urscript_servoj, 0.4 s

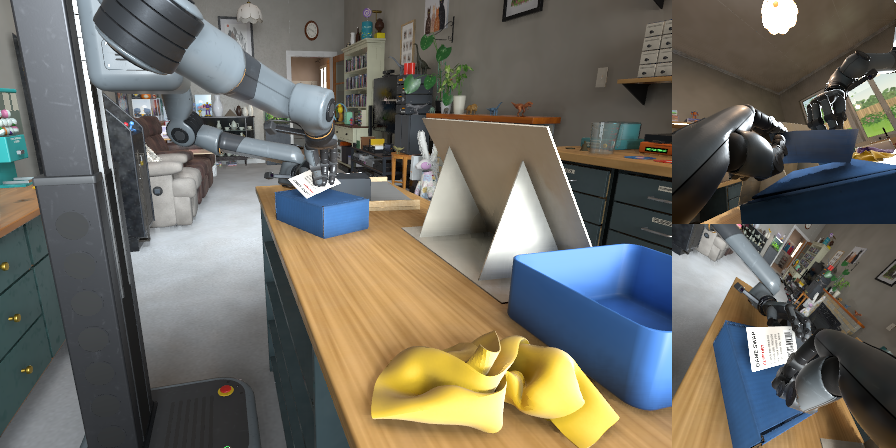R joints 10 72 -46 135 64 -30 -15, 400 -103 928, 8 21 -97, 36 90 22, 0, tips 15 46 121, 24 51 125, 6 50 124, -13 52 121. L joints -2 28 -19 89 137 -59 -91, 436 41 899, 10 -91 -40, -39 33 -86, 15, tips 26 -71 104, 29 -102 125, 6 -104 125, -13 -40 66. Torso joints 748. Base. Camera 194 -1040 1096, 25 93 -27, 97 -26 -1
servoj([0.1788, 1.2552, -0.8049, 2.3526, 1.1168, -0.5280, -0.2683]) # right
rq_move(255) # right
set_thumb([0.015, 0.046, 0.121]) # right
set_index([0.024, 0.051, 0.125]) # right
set_middle([0.006, 0.050, 0.124]) # right
set_ring([-0.013, 0.052, 0.121]) # right
servoj([-0.0354, 0.4912, -0.3261, 1.5615, 2.3856, -1.0367, -1.5903]) # left
rq_move(214) # left
set_thumb([0.026, -0.071, 0.104]) # left
set_index([0.029, -0.102, 0.125]) # left
set_middle([0.006, -0.104, 0.125]) # left
set_ring([-0.013, -0.040, 0.066]) # left
set_torso([0.748])
set_base([0.000, 0.000, 0.0000])

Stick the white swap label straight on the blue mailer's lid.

servoj([0.1834, 1.2671, -0.7992, 2.3468, 1.1449, -0.5178, -0.2828]) # right
set_thumb([0.023, 0.078, 0.101]) # right
set_index([0.022, 0.028, 0.112]) # right
set_middle([0.006, 0.039, 0.117]) # right
servoj([-0.0440, 0.4929, -0.3304, 1.5853, 2.3814, -1.0212, -1.5832]) # left
set_index([0.029, -0.104, 0.124]) # left
set_middle([0.006, -0.105, 0.125]) # left
set_base([0.000, 0.000, 0.0001])
